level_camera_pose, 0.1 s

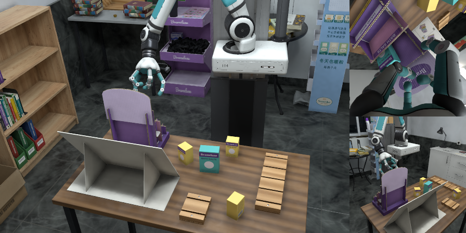R -174 773 1403, -11 76 -64, -33 -63 -70, 31, tips 0 17 125, 55 -18 147, 16 22 108, -16 21 108, -54 -18 147. Base. Camera 1035, -3 54 84, 100 6 0
R457693601489576436467437430031t500500500i500500500m500500500r500500500l500500500 B500500500

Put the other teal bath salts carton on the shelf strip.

R469693594501583444461449423031
